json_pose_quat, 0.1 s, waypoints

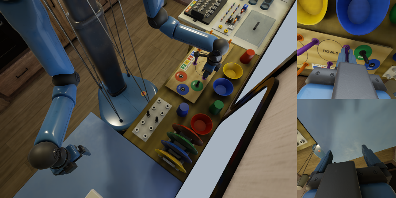R 399 -432 943, 0 0 -100, 0 -100 0, 94. L 450 339 821, 0 0 -100, 24 -97 0, 12. Base. Camera 644 -232 1671, -32 24 -91, 66 75 -3
{"right": {"position": [0.399, -0.432, 0.943], "rotation": [0.000, -1.000, 0.000, 0.000], "gripper": 0.094}, "left": {"position": [0.450, 0.339, 0.821], "rotation": [0.000, 0.993, 0.121, 0.002], "gripper": 0.012}, "base": [0.000, 0.000, 0.000]}

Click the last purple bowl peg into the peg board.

{"right": {"position": [0.399, -0.431, 0.943]}, "left": {"position": [0.444, 0.338, 0.800], "rotation": [0.000, 0.993, 0.121, 0.001], "gripper": 0.000}, "base": [0.000, 0.000, -0.001]}
